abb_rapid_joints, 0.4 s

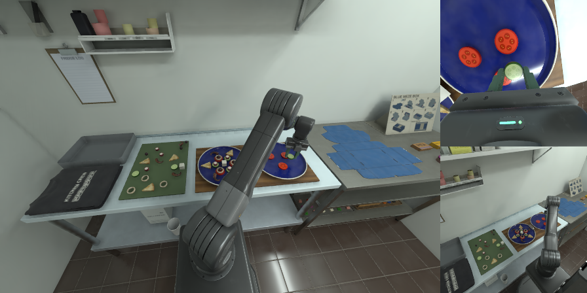R joints 45 61 54 0 65 -25, 480 -512 80, 0 0 -100, -34 -94 0, 41. Torso joints 520. Base. Head -7 42. Camera -85 -13 718, 74 -9 -67, -12 -99 0
MoveAbsJ [44.9,61.1,53.9,0.0,65.2,-25.3], vmax, fine, tool0;
g_MoveTo 40.9;
Set_torso [519.7];
Set_base [0.0,0.0,0.0];
Set_head [-6.9,42.0];

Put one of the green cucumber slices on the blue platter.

MoveAbsJ [44.9,63.2,54.3,0.0,62.7,-25.3], vmax, fine, tool0;
g_MoveTo 38.9;
Set_base [0.0,0.1,0.0];
Set_head [-6.8,42.0];
